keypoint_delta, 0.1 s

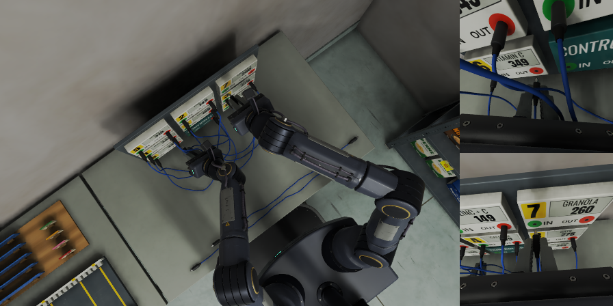R 1 976 267, -42 71 57, 80 0 59, 11. L -159 1177 149, -65 64 40, 74 41 54, 11. Base. Camera 1260, -2 99 12, 100 2 0

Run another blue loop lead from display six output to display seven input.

R498502501509500507492500495 L497501501493496494509505506 B500500500
